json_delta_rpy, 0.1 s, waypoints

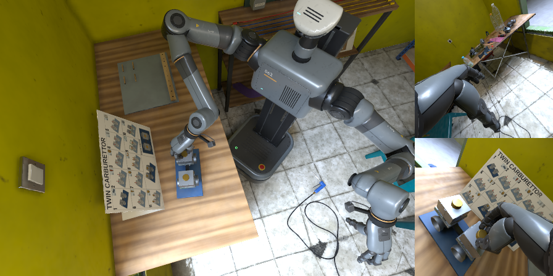R 557 -156 143, 0 1 -100, 92 -39 0, 20, tips 17 27 124, 25 64 124, 6 64 125, -13 42 57. L 423 510 238, 1 0 -100, -64 -77 0, 96, tips 17 13 122, 29 -106 123, 6 -107 125, -18 -107 121. Base. Camera 710 148 1064, -27 -28 -92, -65 76 -3

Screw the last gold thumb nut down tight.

{"right": {"position": {"x": 0.1, "y": -2.0, "z": -0.1}, "rotation": {"roll": -0.4, "pitch": 0.2, "yaw": -49.0}, "grip": 0.06, "thumb": {"thumb_x": 1.1, "thumb_y": 10.8, "thumb_z": -3.0}, "index": {"index_x": 0.1, "index_y": -4.0, "index_z": -1.1}, "middle": {"middle_x": 0.0, "middle_y": -5.2, "middle_z": -2.8}, "ring": {"ring_x": 0.2, "ring_y": -0.8, "ring_z": 0.4}}, "left": {"position": {"x": 0.2, "y": -1.3, "z": 0.1}, "rotation": {"roll": -0.1, "pitch": 0.4, "yaw": -0.8}}}
